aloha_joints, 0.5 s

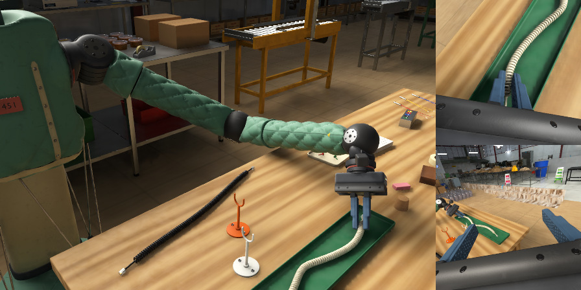R joints 35 52 -12 123 -110 43 -3, 771 -283 313, 76 64 -7, 64 -76 12, 110. L joints 47 45 -26 77 -97 74 -67, 959 454 28, 45 -56 -69, -89 -34 -31, 12. Torso joints 534. Camera 1237 -243 584, -66 59 -46, 67 74 0
[0.814, 0.785, -0.445, 1.351, -1.694, 1.287, -1.168, 0.11, 0.609, 0.908, -0.213, 2.149, -1.925, 0.750, -0.045, 1.00, 0.534]

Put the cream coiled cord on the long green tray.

[0.814, 0.785, -0.445, 1.352, -1.693, 1.288, -1.167, 0.27, 0.610, 0.908, -0.213, 2.149, -1.925, 0.750, -0.045, 1.00, 0.534]
